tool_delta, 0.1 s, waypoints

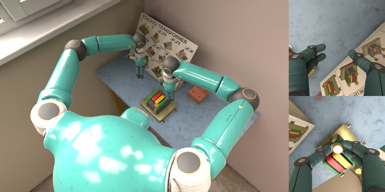R 81 800 518, 2 100 4, 5 4 -100, 27, tips 0 -22 145, 12 21 146, -12 21 146. L -61 840 709, 0 100 0, 20 0 98, 49, tips 0 34 146, 12 -32 147, -12 -32 147. Base. Camera 916, -5 84 54, 100 6 0

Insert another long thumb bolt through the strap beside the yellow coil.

R500500495499500500501t500500501i500501500m500500500 L500500500500500500501t500500500i500500500m500499500
